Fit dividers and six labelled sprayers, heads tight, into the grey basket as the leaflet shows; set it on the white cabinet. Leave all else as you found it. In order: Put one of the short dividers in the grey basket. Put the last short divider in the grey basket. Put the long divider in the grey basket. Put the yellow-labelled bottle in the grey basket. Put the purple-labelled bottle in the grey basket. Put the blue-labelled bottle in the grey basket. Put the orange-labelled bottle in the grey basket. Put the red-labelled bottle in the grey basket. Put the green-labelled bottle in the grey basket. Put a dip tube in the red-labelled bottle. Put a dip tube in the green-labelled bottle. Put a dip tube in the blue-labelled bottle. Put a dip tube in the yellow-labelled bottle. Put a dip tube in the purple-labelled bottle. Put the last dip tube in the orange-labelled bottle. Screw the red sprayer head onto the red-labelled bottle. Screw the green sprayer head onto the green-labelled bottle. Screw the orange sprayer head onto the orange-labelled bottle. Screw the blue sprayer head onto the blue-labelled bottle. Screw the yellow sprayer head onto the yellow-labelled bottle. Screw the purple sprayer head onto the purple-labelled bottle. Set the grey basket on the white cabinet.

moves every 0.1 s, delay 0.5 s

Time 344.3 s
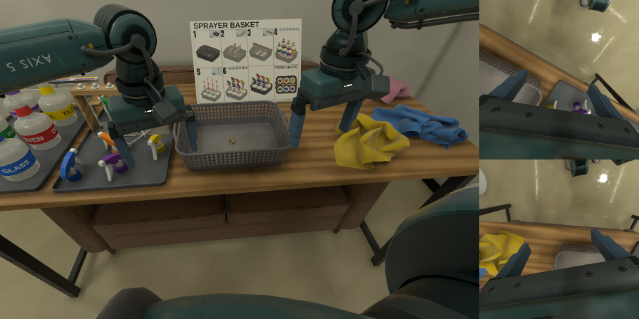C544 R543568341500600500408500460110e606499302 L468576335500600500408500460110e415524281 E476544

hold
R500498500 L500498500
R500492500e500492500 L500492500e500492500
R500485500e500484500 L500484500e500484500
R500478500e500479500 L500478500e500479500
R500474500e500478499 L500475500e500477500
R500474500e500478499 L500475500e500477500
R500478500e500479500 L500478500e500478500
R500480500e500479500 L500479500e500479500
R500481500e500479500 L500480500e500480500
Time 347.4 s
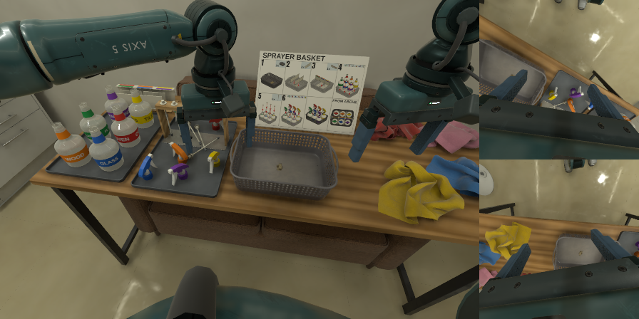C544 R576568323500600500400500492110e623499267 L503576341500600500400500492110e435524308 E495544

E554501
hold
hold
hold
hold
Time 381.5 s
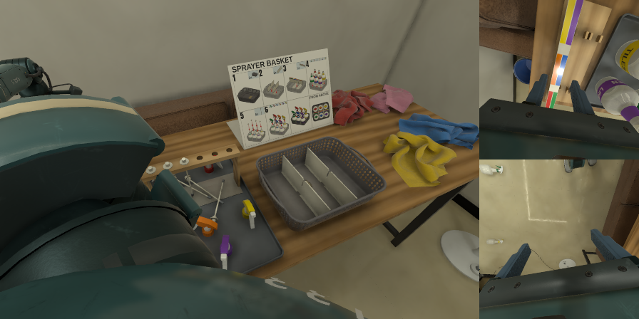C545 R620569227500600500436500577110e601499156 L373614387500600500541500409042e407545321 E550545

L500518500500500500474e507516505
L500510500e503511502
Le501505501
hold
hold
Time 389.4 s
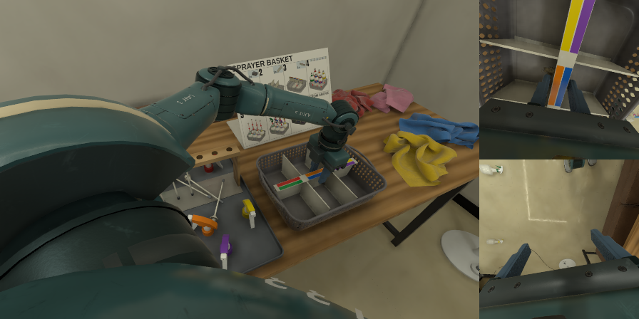C545 R620568227500600500436500577110e601498156 L565631365499600500539500408037e493555353 E550545

L500475500
L500466500
L500459500
L500455500
L500455500
L500459500
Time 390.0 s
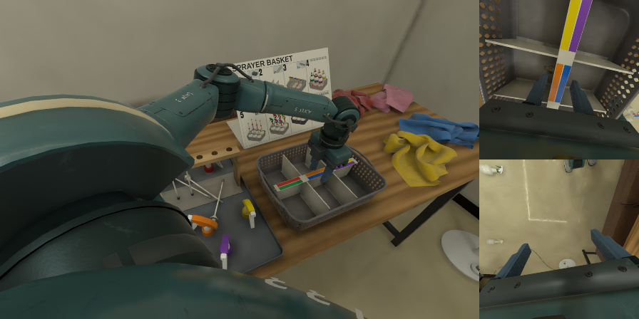C545 R620568227500600500436500577110e601498156 L565627365499600500539500408042e493554353 E550545

L500469500
L500484500
hold
hold
hold
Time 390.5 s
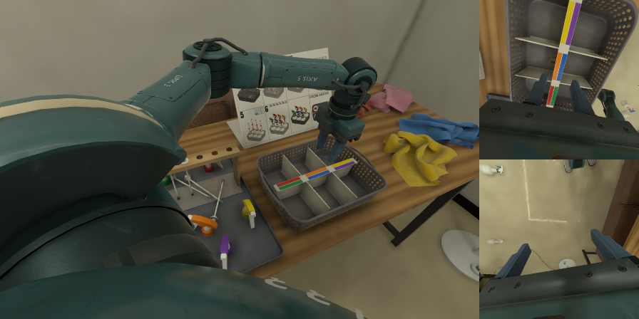C545 R620568227500600500436500577110e601498156 L565604365500600500539500408042e490545355 E550545

B501499503
B503496510
B506492518
B509488527
B512484534
B515481542
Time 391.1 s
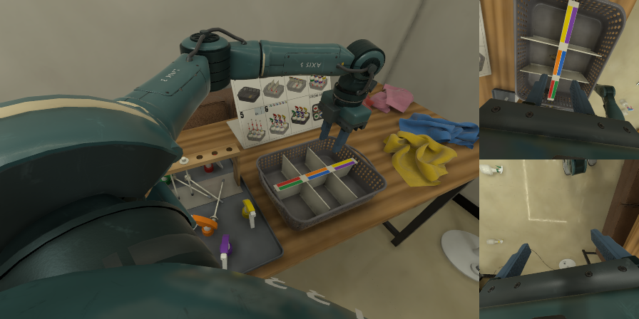C545 R620568227500600500436500577110e601498156 L565598365499600500539500408042e490542355 E550545

B518479549
B520476556
B522474561
B524471567
B526469572
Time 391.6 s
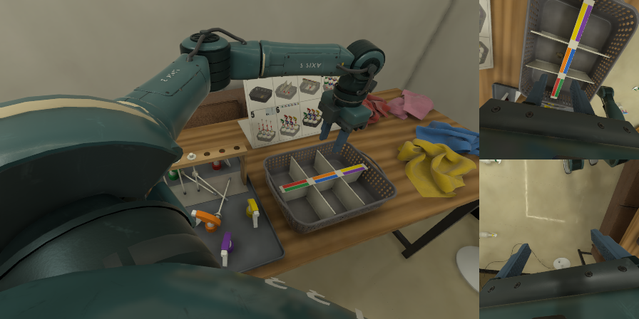C545 R620568227500600500436500577110e599498154 L565598365499600500539500408042e491542356 E550545

B528468575
B529467577
B530466580
B530466583
B531465584
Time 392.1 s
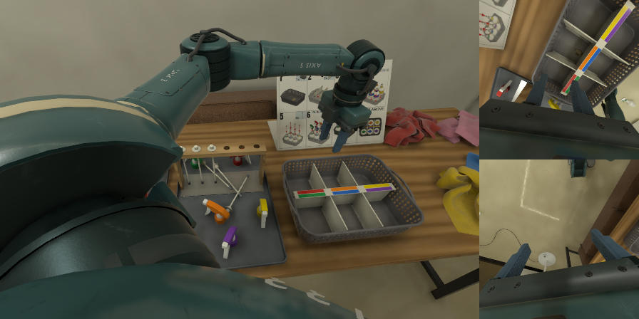C545 R620568227500600500436500577110e597498154 L565598365499600500539500408042e491542356 E550545

B531465583
B530466581
B529467580
B527468576
B527469573
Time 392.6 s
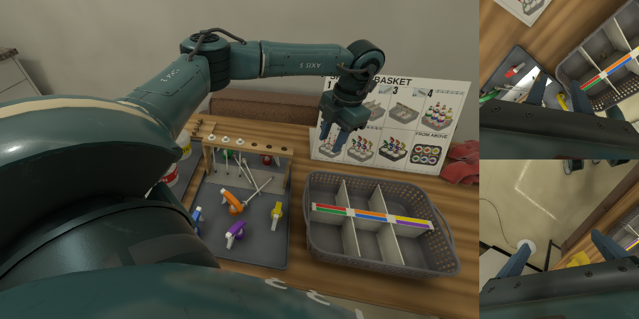C545 R620568227500600500436500577110e601498156 L565598365499600500539500408042e490542355 E550545

B525470569
B523473563
B521475558
B518478552
B516481545
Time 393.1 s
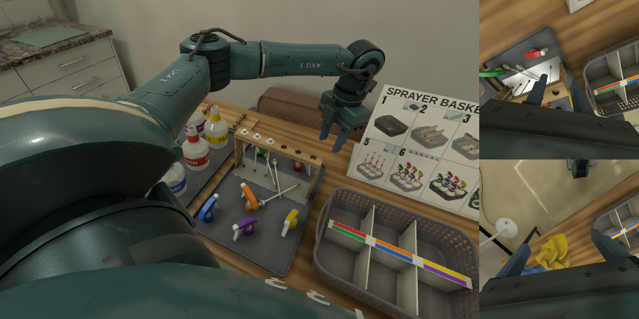C545 R620568227500600500436500577110e601498156 L565598365499600500539500408042e490542355 E550545

B513484538
B510487529
B507490521
B505494513
B502497506
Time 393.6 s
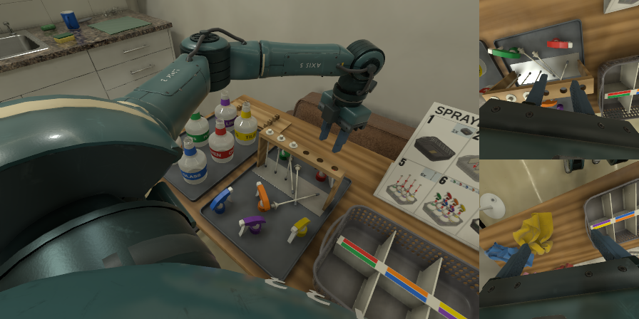C545 R620568227500600500436500577110e598498154 L564598365499600500539500408042e490542356 E550545

hold
hold
hold
hold
E498500
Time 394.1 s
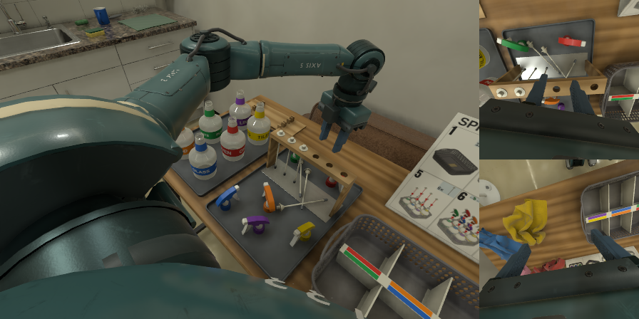C545 R620568227500600500436500577110e601498156 L564598365499600500539500408042e490542355 E550545

E482501
E452504
E420507
E397509
E392509
